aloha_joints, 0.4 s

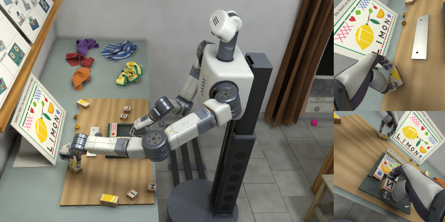R joints 16 -2 -54 116 -19 -104 48, 408 52 883, 0 0 -100, 100 -1 0, 31, tips 15 24 124, 24 69 125, 7 70 125, -10 43 56, -22 42 51. L joints 70 27 -81 47 101 -48 -42, 719 182 859, 0 0 -100, -64 77 0, 48, tips 15 -16 124, 24 -78 125, 6 -78 125, -10 -40 66, -22 -39 59. Torso joints 729. Base. Camera 471 1316 2029, -11 -79 -61, -99 8 7
[1.222, 0.467, -1.410, 0.818, 1.768, -0.831, -0.732, 0.50, 0.015, -0.016, 0.124, 0.024, -0.078, 0.125, 0.006, -0.078, 0.125, -0.010, -0.040, 0.066, -0.022, -0.039, 0.059, 0.276, -0.029, -0.948, 2.026, -0.327, -1.821, 0.836, 0.32, 0.015, 0.024, 0.124, 0.024, 0.069, 0.125, 0.007, 0.070, 0.125, -0.010, 0.043, 0.056, -0.022, 0.042, 0.051, 0.729, 0.000, 0.000, 0.000]

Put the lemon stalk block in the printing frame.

[1.222, 0.471, -1.415, 0.828, 1.761, -0.824, -0.715, 0.90, 0.015, 0.004, 0.124, 0.024, -0.097, 0.126, 0.006, -0.098, 0.125, -0.010, -0.040, 0.066, -0.021, -0.040, 0.059, 0.297, 0.006, -0.988, 1.996, -0.307, -1.808, 0.928, 0.17, 0.017, 0.038, 0.121, 0.022, 0.061, 0.123, 0.006, 0.065, 0.123, -0.011, 0.042, 0.056, -0.021, 0.041, 0.051, 0.728, 0.000, 0.000, 0.000]
